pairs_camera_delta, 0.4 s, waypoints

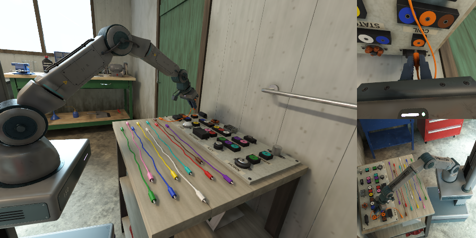R 93 -78 976, 39 65 65, -68 -27 68, 12. Base. Camera 318, 7 -95 -31

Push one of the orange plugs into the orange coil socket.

position x=+4 y=+17 z=+25 rotation rx=+0.9 ry=+0.7 rz=+0.2 grip=-12 | base forward=+0 left=+0 turn_left=+0.0
